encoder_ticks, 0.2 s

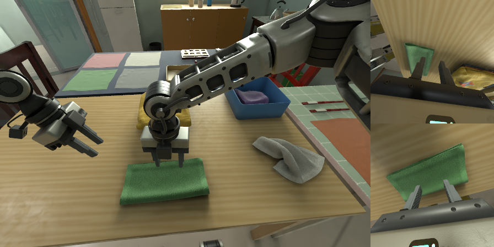R joints 104 8 -115 104 -76 65 97, 342 15 851, -7 0 -100, -14 -99 1, 55. L joints 76 67 -80 111 104 -76 -50, 391 221 888, -5 -40 -92, 100 -3 -5, 35. Torso joints 360. Base. Head -6 46. Camera 120 -8 1234, 69 -7 -72, -10 -99 0
3236,2142,738,3234,1178,2783,3150,55,2918,2811,1135,3315,3226,1186,1482,35,360,0,0,2048,1982,2568

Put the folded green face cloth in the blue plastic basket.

3247,2119,739,3253,1143,2773,3145,55,2909,2837,1142,3330,3225,1213,1466,35,360,0,0,2048,1982,2568
